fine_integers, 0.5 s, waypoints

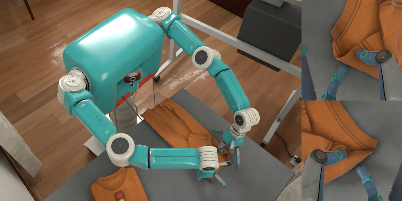R 605 -107 806, -1 21 -98, 2 -98 -21, 27, tips 0 -20 123, 96 0 108, 0 20 123, -91 0 113. L 616 29 807, -4 -21 -98, -45 -87 21, 23, tips 0 19 123, 94 0 110, 0 -18 123, -94 0 111. Base. Camera 703 -545 1841, -39 44 -81, 75 66 0
60524,-10692,80618,-29299,-254,84,2660,0,-1983,12321,9606,0,10833,0,2016,12340,-9109,0,11295,61576,2922,80668,28461,-6797,79,2349,0,1877,12334,9437,0,11022,0,-1812,12284,-9395,0,11058,0,0,0

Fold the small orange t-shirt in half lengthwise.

60572,-10677,79516,-29255,-138,61,2647,0,-2017,12341,9613,0,10825,0,2011,12303,-9477,0,10947,61548,2932,79594,28539,-6713,105,2371,0,1909,12315,9691,0,10779,0,-1845,12297,-9700,0,10757,18,0,0
